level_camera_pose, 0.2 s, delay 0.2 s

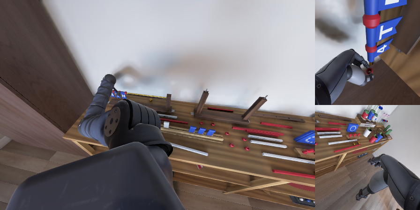R 502 311 -112, 0 100 0, 94 0 34, 96, tips 15 -12 123, 21 106 124, 4 106 125, -13 107 122, -28 104 102. L -436 504 662, -85 53 0, -17 -26 -95, 8, tips 15 -30 124, 16 -61 125, 7 -45 62, -10 -43 56, -22 -42 51. Base. Head 70 46. Camera 1488, 0 72 70, 100 0 0
R625578222500600500594500534096t500500500i500500500m500500500r500500500l500500500 L391626415415553500483474405008t500500500i500500500m500500500r500500500l500500500 B500500500 E500500

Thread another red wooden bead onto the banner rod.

L390627415415553501483474405000t503482494i502516494 E499500
